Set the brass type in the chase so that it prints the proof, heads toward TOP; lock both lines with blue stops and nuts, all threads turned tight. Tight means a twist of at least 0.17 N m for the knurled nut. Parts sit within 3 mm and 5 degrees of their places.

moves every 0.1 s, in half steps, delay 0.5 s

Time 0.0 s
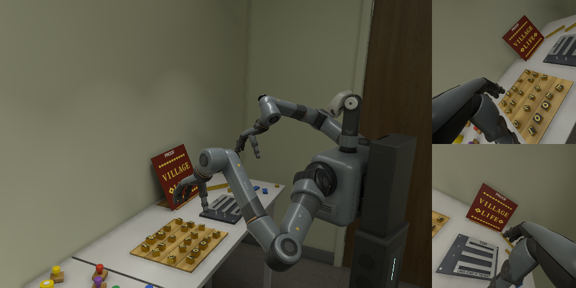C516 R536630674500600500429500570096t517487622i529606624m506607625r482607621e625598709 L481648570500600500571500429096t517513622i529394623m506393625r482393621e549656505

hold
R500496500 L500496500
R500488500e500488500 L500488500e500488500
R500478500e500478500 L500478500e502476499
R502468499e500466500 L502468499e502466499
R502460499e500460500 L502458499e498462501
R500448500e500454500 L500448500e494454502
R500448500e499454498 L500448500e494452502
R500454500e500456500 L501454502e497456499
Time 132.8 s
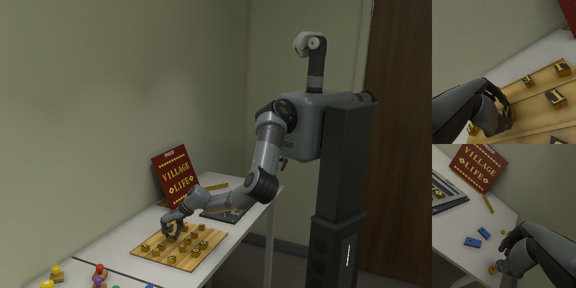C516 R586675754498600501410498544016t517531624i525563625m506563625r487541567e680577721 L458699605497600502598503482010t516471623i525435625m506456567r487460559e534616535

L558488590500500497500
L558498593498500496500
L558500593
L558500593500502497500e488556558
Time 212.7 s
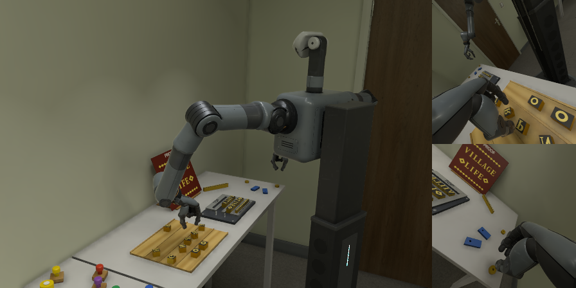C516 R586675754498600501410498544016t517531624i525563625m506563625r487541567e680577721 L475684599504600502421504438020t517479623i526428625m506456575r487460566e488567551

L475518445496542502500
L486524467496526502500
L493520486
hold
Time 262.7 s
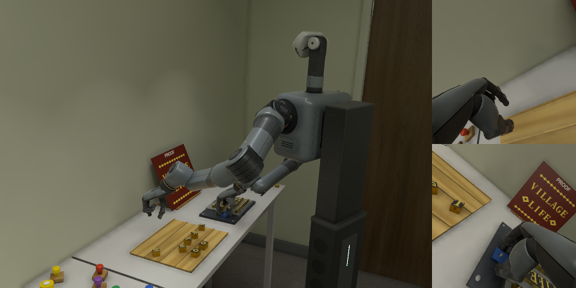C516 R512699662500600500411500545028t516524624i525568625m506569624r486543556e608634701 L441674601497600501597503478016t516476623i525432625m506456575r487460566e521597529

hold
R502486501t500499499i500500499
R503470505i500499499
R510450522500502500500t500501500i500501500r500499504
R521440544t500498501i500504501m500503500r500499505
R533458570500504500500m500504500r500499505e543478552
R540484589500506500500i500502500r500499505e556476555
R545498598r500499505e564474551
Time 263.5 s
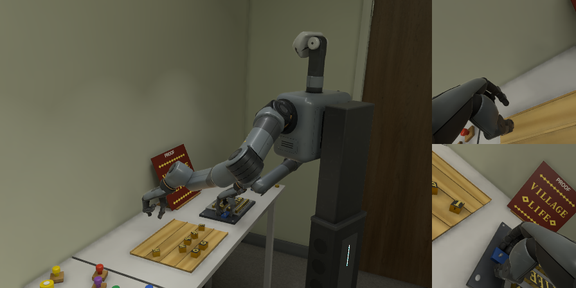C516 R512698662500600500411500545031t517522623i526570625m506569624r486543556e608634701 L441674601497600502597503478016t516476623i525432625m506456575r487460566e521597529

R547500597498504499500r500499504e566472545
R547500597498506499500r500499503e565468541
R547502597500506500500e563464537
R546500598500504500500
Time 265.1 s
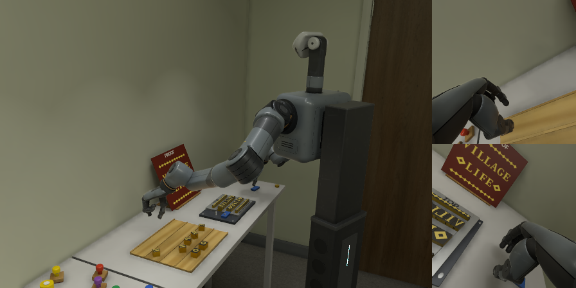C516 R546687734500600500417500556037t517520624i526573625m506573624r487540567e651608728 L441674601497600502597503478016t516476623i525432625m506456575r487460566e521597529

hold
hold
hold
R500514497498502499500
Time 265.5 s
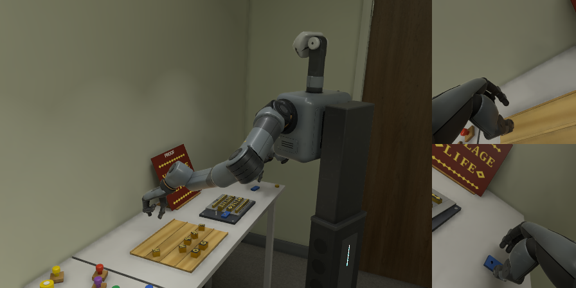C516 R553690751499600499419500558037t517520624i526573625m506573624r487540567e655602730 L441674601497600502597503478016t516476623i525432625m506456575r487460566e521597529

R500528497
R501536498
R500538500
R498530499
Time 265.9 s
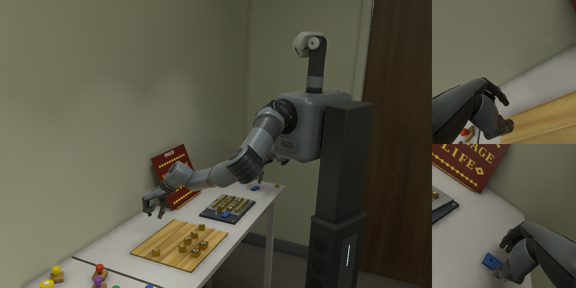C516 R554692752499600500419500558037t517520624i526573625m506573624r487540567e655603729 L441674601497600502597503478016t516476623i525432625m506456575r487460566e521597529

R500518497
R502512501500502500500
R500510500
hold
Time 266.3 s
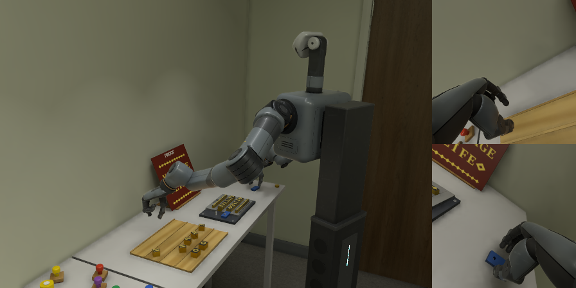C516 R554697752500600499419501559037t517520624i526573625m506573624r487540567e653606728 L441674601497600501597503478016t516476623i525432625m506456575r487460566e521597529

hold
hold
R500500500t500504500i500498500m500497500
Rt500506500i500496500m500495500
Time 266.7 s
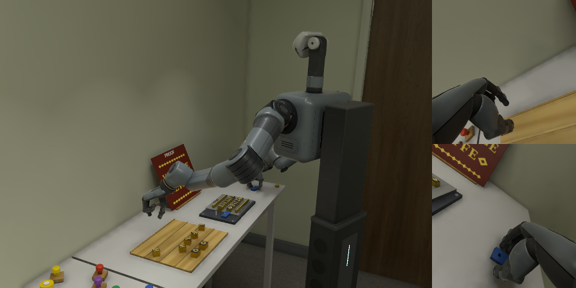C516 R554702752500600499419501559037t517520624i526573625m506573624r487540567e652610727 L441674601497600501597503478016t516476623i525432625m506456575r487460566e521597529

Rt500506500
Rt500506500i500495500m500495500
Rt500505500i500495500m500495500
Rt500505500m500495500
Rt500502499i500499500m500499500
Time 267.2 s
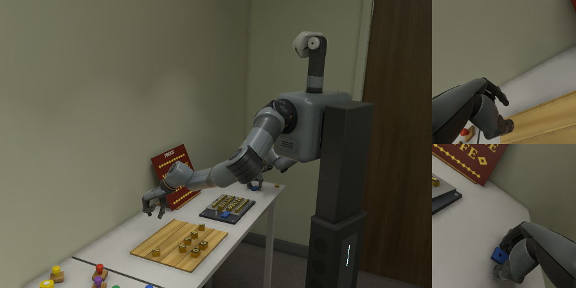C516 R554702751500600499420501560034t517522624i526572625m506572624r487540567e652610726 L441674601497600501597503478016t516476623i525432625m506456575r487460566e521597529

Rt501506498i500499499m500498499r500500499
Rt501511497i500497499m500497498r500500497
Rt501514497i500495499m500495498
Rt501512497m500494498r500500497
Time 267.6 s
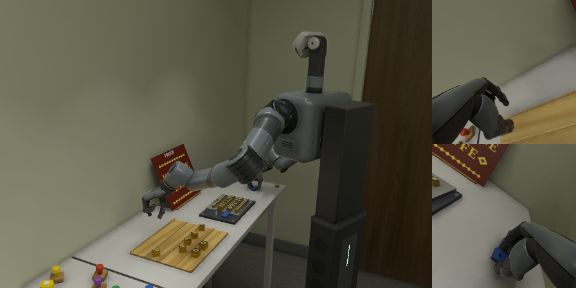C516 R554702751500600499420501559024t517527624i525567625m506567625r487540567e652610727 L441674601497600502597503478016t516476623i525432625m506456575r487460566e521597529

Ri500494499r500500497
Rr500500497
Rr500500497
hold
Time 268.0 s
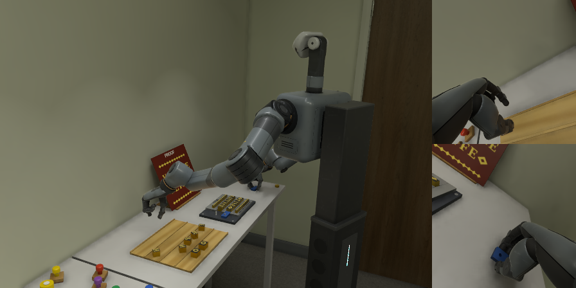C516 R554702751500600499420501559022t517528623i525567624m506566625r487540565e652610727 L441674601497600501597503478016t516476623i525432625m506456575r487460566e521597529

R500498500r500500497
R500488500
R500472500
R497450495500498500500r500501499
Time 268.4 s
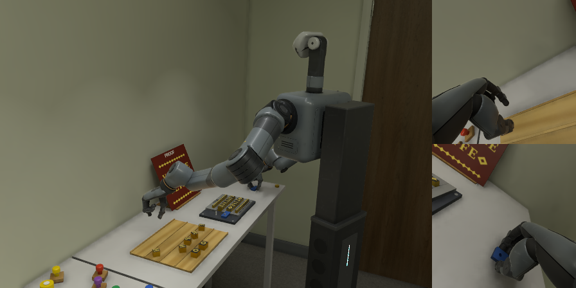C516 R554702752500600499420501559021t517528624i525566625m506566625r487540561e652610727 L441674601497600501597503478016t516476623i525432625m506456575r487460566e521597529

R490436487
R474444460498496499500e493472518
R456460434497496497500r500501499
R446480418497496497500
R443494413497496497500
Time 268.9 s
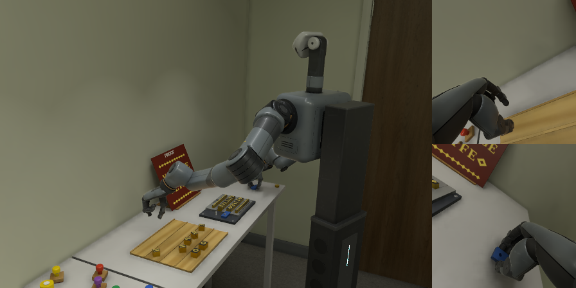C516 R554699751500600499420501559021t517529623i525567625m506566625r487540558e653609727 L441674601497600501597503478016t516476623i525432625m506456575r487460566e521597529

R444500411498494496500
R446500412500494497500e444532492
R446500412498494499500e441532490
R446500412498496499500e439534485
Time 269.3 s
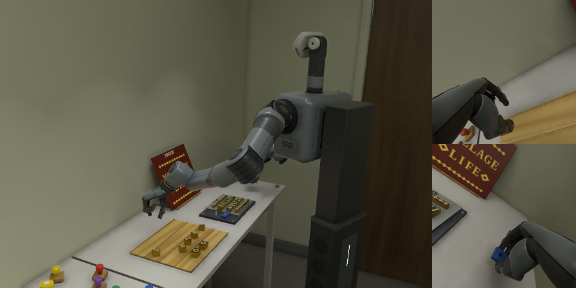C516 R549688743501600498418502557021t517529623i525567625m506566625r487541557e652604730 L441674601497600501597503478016t516476623i525432625m506456575r487460566e521597529

R446502412497496497500e436534480
R444500414497494497500e434530476
R446500412498494499500e431528473
R446500412500496497500e429526469
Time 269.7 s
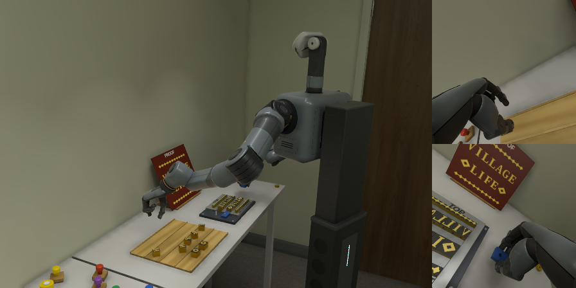C516 R537687724503600497416505554021t517529623i525567625m506566625r487542557e641611729 L441674601497600501597503478016t516476623i525432625m506456575r487460566e521597529

R446498412498496499500e429524464
R444498411498494499500e428520461
R446500412498494499500e427518457
R447502414498496499500e429514451
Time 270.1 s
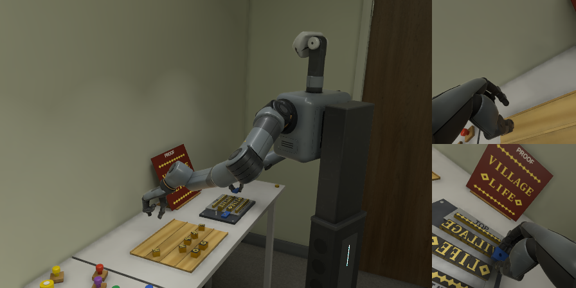C516 R525688705505600495414507551021t517529623i525567625m506566625r487542557e628618725 L441674601497600501597503478016t516476623i525432625m506456575r487460566e521597529

R449506421498496499500e436510449
R456512431498496499500e445508451
R473522454
R488524477500498500500
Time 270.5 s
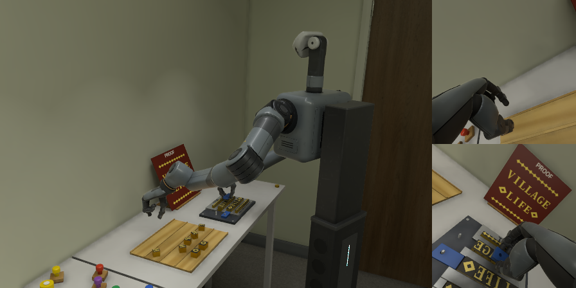C516 R513688686507600494413509548021t517529623i525567625m506566625r487542557e612623717 L441674601497600501597503478016t516476623i525432625m506456575r487460566e521597529

R498516493
hold
hold
hold
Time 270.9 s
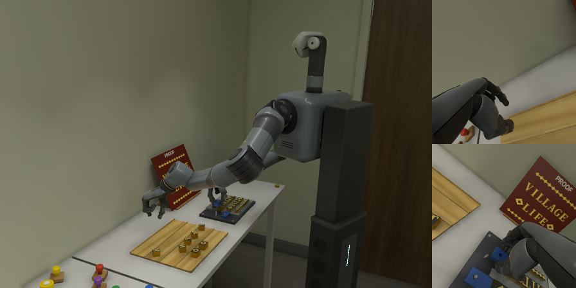C516 R502689669509599494411511545021t517529623i525567625m506566625r487542557e598626707 L441675601497600501597503478016t516476623i525432625m506456575r487460566e521597529

hold
R502504501500502500500
R503508503
R503508503500502500500
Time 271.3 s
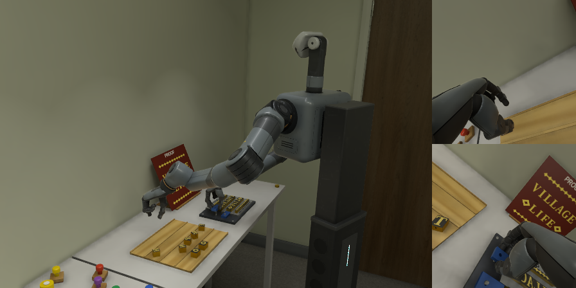C516 R501693666509599494411511544021t517529623i525567625m506566625r487542557e596627703 L441674601497600501597503478016t516476623i525432625m506456575r487460566e521597529

R503506505
R502504504t500510497r500501500
R502504501
R501506498
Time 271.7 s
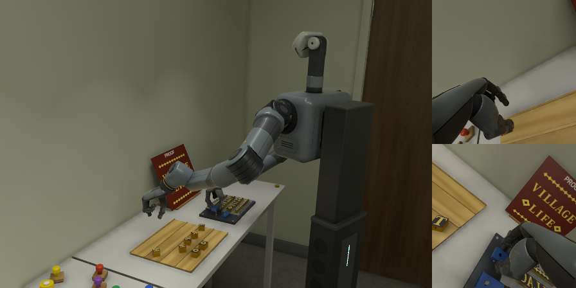C516 R501693666509599494411511545021t517529623i525567625m506566625r487542557e596627703 L441674601497600502597503478016t516476623i525432625m506456575r487460566e521597529

R501506498
R500506500
R500508500498502499500
R500508500497498497500
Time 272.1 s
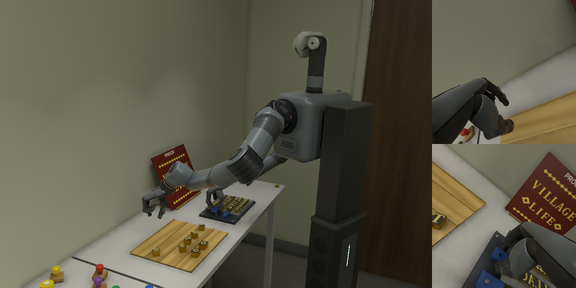C516 R501695667509599494412511546021t517528623i525567625m506566625r487542557e597627703 L441674601497600501597503478016t516476623i525432625m506456575r487460566e521597529

R499504502498488499500
R500504500502488504500
R503506500505500509500
R504508498507506514500
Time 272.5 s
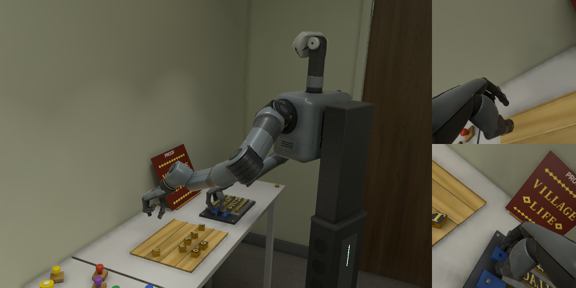C516 R502696667509599494412511546022t516528623i525566625m506566625r486543557e597628703 L441674601497600501597503478016t516476623i525432625m506456575r487460566e521597529

R503508500508502515500
R503508500507498511500
R501506498
R501504498499500502500
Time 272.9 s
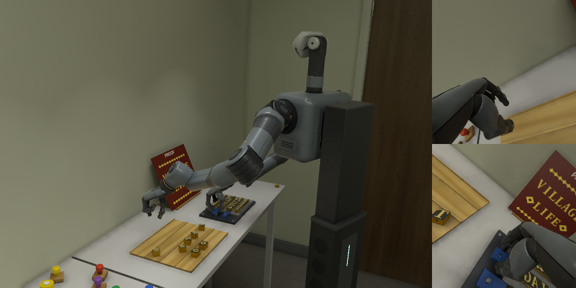C516 R501697667510599494409511541022t516528623i525566625m506566624r486543557e597628703 L441674601497600502597503478016t516476623i525432625m506456575r487460566e521597529

Rt502512498
R500502500
hold
hold
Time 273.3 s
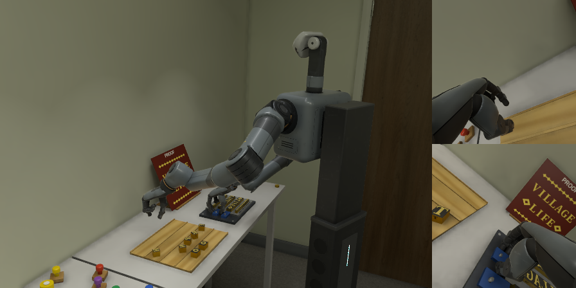C516 R502699667500600499410501543022t516528623i525566625m506566624r486543557e600630702 L441674601497600502597503478016t516476623i525432625m506456575r487460566e521597529

Rt501506499i500497499m500497499
Rt500500499i500499500m500499500
Rt500499500i500501500m500501500
Rt500498500i500502500m500502500
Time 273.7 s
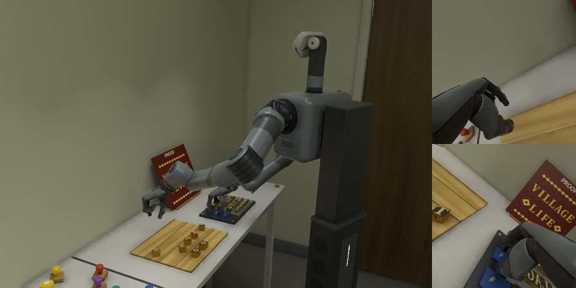C516 R502699667499600498410500543021t516528624i525566625m506566624r486543557e600630702 L441674601497600501597503478016t516476623i525432625m506456575r487460566e521597529

Rt500498500i500503500m500503500
Rt500497500i500503500m500503500
Rt500496500
Ri500502500
Rt500497500i500502500m500501500
Rt500497500
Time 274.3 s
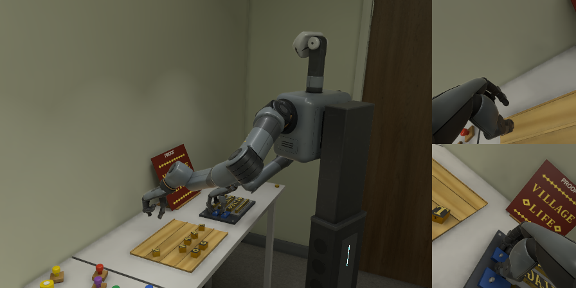C516 R502699667500600498410500543024t516526624i525567625m506567625r486543557e600630702 L441674601497600502597503478016t516476623i525432625m506456575r487460566e521597529

Rm500501500
hold
Rt500497501
R500494500t500496501m500501500
R500480500e497492510
R509460508e505486525
R522442524500496500500t500499500i500499500m500499500r500499502
R538446545500492500500t500501500i500501500m500501500r500499505
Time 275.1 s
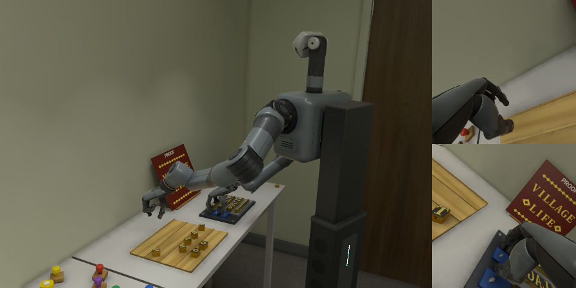C516 R502699667500600498410500543029t516524623i526570624m506570624r486543557e600630702 L441674601497600502597503478016t516476623i525432625m506456575r487460566e521597529

R554470563501490498500r500498506
R565490575501488498500i500501500m500501500r500498506e572470563
R569498579500488500500r500499505e579464561
R569500579498488499500e580462554
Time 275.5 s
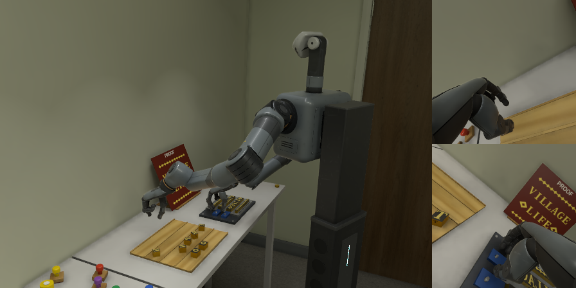C516 R503693668500600498409500542034t516521624i526571625m506571624r486543557e601628705 L441675601497600502597503478016t516476623i525432625m506456575r487460566e521597529

R569502576498488499500r500500502e579460546
R568502578500488500500e577454539
R569502579500488500500r500500501e575450532
R569500579500490500500e572446526
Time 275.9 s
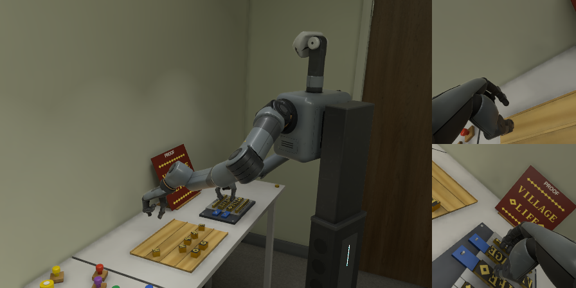C516 R515687682500600499406500535033t516522624i526572625m506571624r487540564e613623717 L441674601497600501597503478016t516476623i525432625m506456575r487460566e521597529

R568500578500490500500
R568500578500488497500
R568502578500488497500
R568500578500488500500
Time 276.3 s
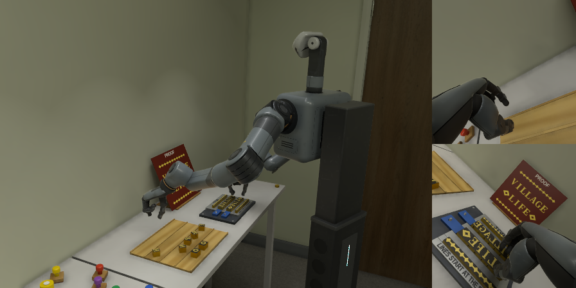C516 R530687699499600499404500526033t516522624i526572625m506571624r487540566e631614728 L441674601497600502597503478016t516476623i525432625m506456575r487460566e521597529

R569500576500488500500
R571500578500488500500
R569500579500490500500
R568500578498490499500
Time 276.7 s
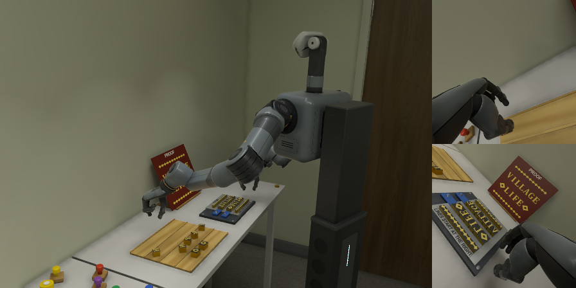C516 R545687715500600499402500518033t516522624i526572625m506571624r487540567e646602733 L441674601497600502597503478016t516476623i525432625m506456575r487460566e521597529

R568500578498488499500
R568500578500488500500
R568500578501488498500
R565502575501490498500e478456513
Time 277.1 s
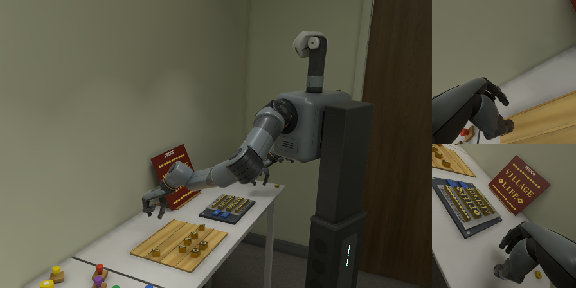C516 R559687732499600499400500509033t516522624i526572625m506571624r487540567e656590733 L441674601497600502597503478016t516476623i525432625m506456575r487460566e521597529

R560508571500490500500e479476509
R548516551498492499500e485498506
R527522530498494499500
R514522512
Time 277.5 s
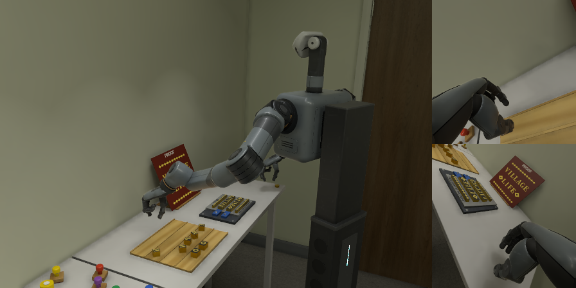C516 R574687749499600499400499501033t516522624i526572625m506571624r487540567e658578735 L441674601497600502597503478016t516476623i525432625m506456575r487460566e521597529

hold
hold
hold
hold
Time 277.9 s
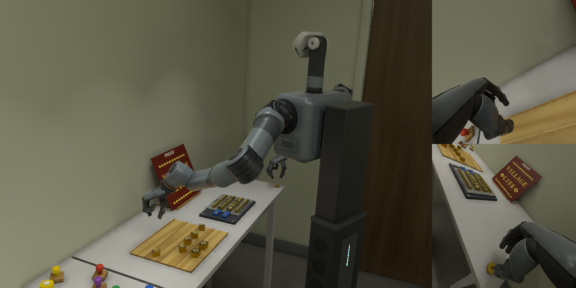C516 R585690762500600499400500494033t516522624i526572625m506571624r487540567e655572737 L441674601497600502597503478016t516476623i525432625m506456575r487460566e521597529

R500514500
R500528500
R498538499
R497540500
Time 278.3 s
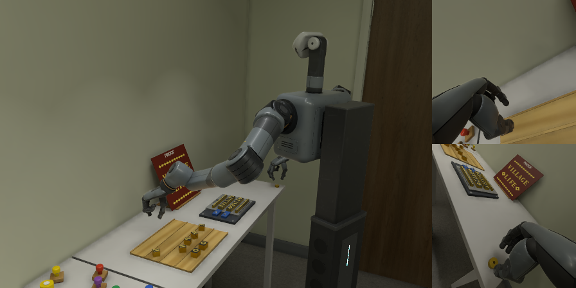C516 R587692763500600499400500493033t516522624i526572625m506571624r487540567e654574737 L441674601497600501597503478016t516476623i525432625m506456575r487460566e521597529

R500532500
R501520498
R501512498
R500510500
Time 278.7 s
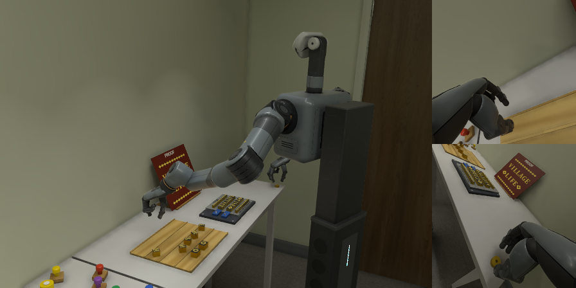C516 R586696763500600499400500493033t516522624i526572625m506571624r487540567e653576737 L441674601497600501597503478016t516476623i525432625m506456575r487460566e521597529

hold
Rt500501499
hold
hold
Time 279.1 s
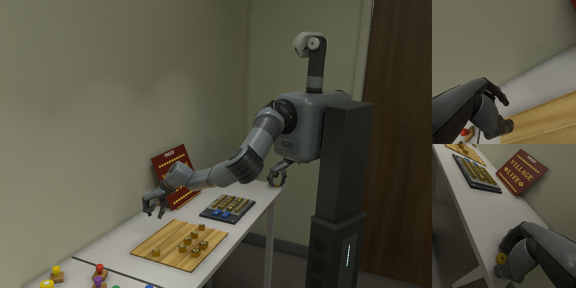C516 R586702763500600498400500493033t516522624i526572625m506571624r487540567e651582737 L441674601497600501597503478016t516476623i525432625m506456575r487460566e521597529

hold
R503500500
Rt500501500i500498500m500498500
Rt500504500i500496500m500495500
hold
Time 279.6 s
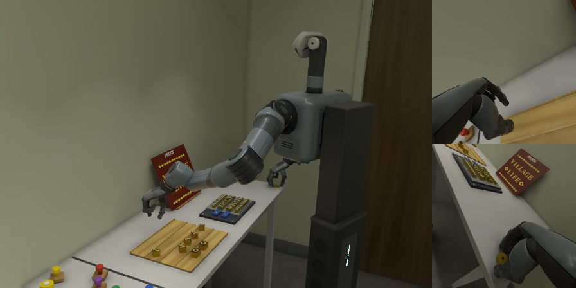C516 R586702763500600499400500493033t517522623i526571624m506571624r487540567e651583737 L441674601497600502597503478016t516476623i525432625m506456575r487460566e521597529

Ri500496500m500495500
Rt500503500i500495500m500495500
Rm500495500
Rt500503500i500495500m500495500
Rt500500501i500495500m500498500
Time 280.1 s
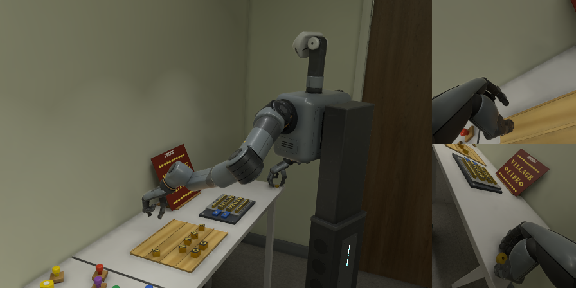C516 R586702763500600499400500493028t517524623i526569625m506568624r487540567e651583737 L441674601497600502597503478016t516476623i525432625m506456575r487460566e521597529

Rt500498500i500495500m500501500
Ri500495500
Ri500495500
Ri499494500
